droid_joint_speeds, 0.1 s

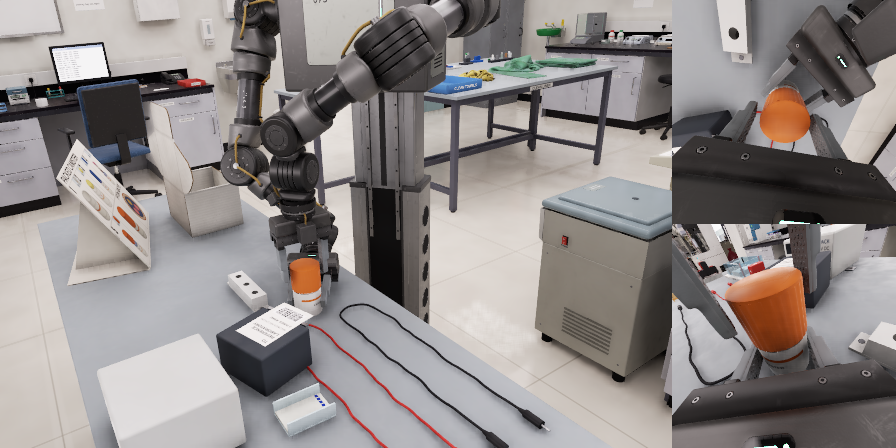R joints 20 7 -101 71 65 -25 -144, 456 17 29, 91 30 -28, 31 -95 0, 56. L joints 83 -4 -123 86 -57 -5 -131, 452 15 93, 0 0 -100, -75 66 0, 72. Torso joints 888. Base. Camera 1265 486 580, -83 -40 -38, -41 91 -6

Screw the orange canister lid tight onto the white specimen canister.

[0.00, 0.00, 0.00, 0.00, 0.00, 0.00, 0.00, 0.58, -0.22, 0.13, 0.40, -0.07, -0.34, -0.21, 1.86, 0.34, 0.000, 0.000, 0.000, 0.00]
